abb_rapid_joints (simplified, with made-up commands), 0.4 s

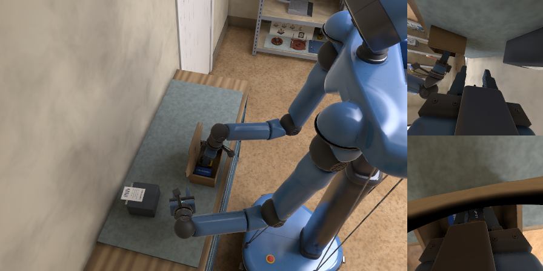R joints -27 8 94 -7 -89 26, 495 -29 46, 25 0 -97, 1 -100 0, 37. L joints 25 10 86 63 -96 95, 537 211 134, 34 -82 -47, 92 38 0, 40. Torso joints 703. Base. Camera 280 836 1336, 16 -60 -78, -97 -26 0
T_ROB_R: MoveAbsJ [-27.5,8.0,93.9,-6.7,-89.2,26.4], v10, fine, tool0;
T_ROB_R: g_MoveTo 37.4;
T_ROB_L: MoveAbsJ [25.0,10.4,86.5,62.6,-95.5,95.0], v10, fine, tool0;
T_ROB_L: g_MoveTo 39.7;
Set_torso [703.3];
Set_base [0.0,0.0,0.0];

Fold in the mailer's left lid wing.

T_ROB_R: MoveAbsJ [-27.0,8.8,99.4,-5.9,-95.3,25.4], v100, fine, tool0;
T_ROB_L: MoveAbsJ [24.1,11.0,85.7,62.5,-94.7,95.3], v20, fine, tool0;
Set_base [-0.1,0.0,0.0];
